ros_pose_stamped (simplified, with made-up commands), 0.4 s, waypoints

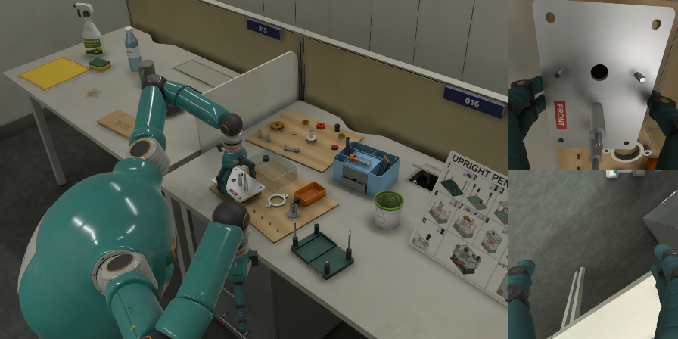R 343 -265 225, 0 0 -100, 0 100 0, 126, tips 0 -75 146, 12 74 147, -12 74 147. L 343 376 47, 0 0 -100, 82 57 0, 104, tips 0 66 145, 12 -55 146, -12 -56 146. Base. Camera 389 -1113 1196, 1 81 -59, 100 -6 -7
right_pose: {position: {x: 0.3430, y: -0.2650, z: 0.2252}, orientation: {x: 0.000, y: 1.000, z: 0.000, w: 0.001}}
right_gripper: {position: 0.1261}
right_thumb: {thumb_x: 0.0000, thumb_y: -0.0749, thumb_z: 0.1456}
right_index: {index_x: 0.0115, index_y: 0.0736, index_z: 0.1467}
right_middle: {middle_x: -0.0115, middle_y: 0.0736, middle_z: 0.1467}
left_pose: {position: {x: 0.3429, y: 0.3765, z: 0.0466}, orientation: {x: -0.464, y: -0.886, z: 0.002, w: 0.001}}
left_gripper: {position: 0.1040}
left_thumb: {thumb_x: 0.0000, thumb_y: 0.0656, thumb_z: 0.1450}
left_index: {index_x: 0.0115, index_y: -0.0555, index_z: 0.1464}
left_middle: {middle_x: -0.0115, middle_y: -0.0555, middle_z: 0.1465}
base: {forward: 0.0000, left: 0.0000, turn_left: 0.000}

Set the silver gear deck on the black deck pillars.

right_pose: {position: {x: 0.3428, y: -0.2652, z: 0.2251}, orientation: {x: 0.000, y: 1.000, z: 0.000, w: 0.001}}
left_pose: {position: {x: 0.3429, y: 0.3766, z: 0.0731}, orientation: {x: -0.464, y: -0.886, z: -0.001, w: 0.001}}
left_gripper: {position: 0.1094}
left_thumb: {thumb_x: 0.0000, thumb_y: 0.0692, thumb_z: 0.1448}
left_index: {index_x: 0.0115, index_y: -0.0587, index_z: 0.1463}
left_middle: {middle_x: -0.0115, middle_y: -0.0587, middle_z: 0.1464}
base: {forward: -0.0001, left: 0.0003, turn_left: 0.000}
